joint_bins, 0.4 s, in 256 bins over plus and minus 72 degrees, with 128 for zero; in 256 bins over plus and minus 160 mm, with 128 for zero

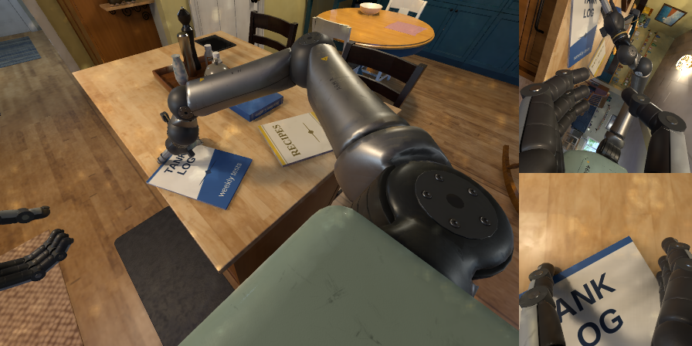R joints 96 38 -110 99 -54 -34 -129, 692 -204 22, 64 -6 -77, 2 -100 9, 126, tips 0 -75 145, 23 74 147, 0 74 147, -23 75 146. L joints 26 70 -21 129 -39 23 -92, 462 111 207, 22 -93 -29, 35 -20 92, 39, tips 0 29 145, 23 -27 147, 0 -28 147, -23 -28 147. Torso joints 750. Camera 110 -51 541, 46 -43 -78, -68 -74 0

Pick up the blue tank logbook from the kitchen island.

130 126 125 138 134 128 121 255 128 128 128 128 128 128 128 128 128 128 127 129 149 109 104 93 107 151 84 81 128 128 128 128 128 128 128 128 128 128 128 128 128
